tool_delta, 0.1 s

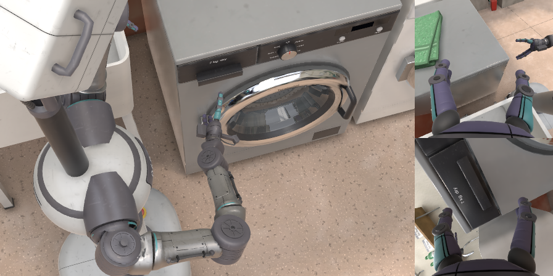R 5 1578 747, 1 23 97, -34 92 -21, 83, tips 0 -50 96, 8 50 97, -8 49 97. L -173 1378 911, 84 54 -2, -14 18 -97, 83, tips 0 50 96, 8 -49 97, -8 -49 97. Camera 2340, -1 92 39, 100 1 0

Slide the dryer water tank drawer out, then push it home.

R504501487500500500500t500500500i500500500m500500500 L500500500
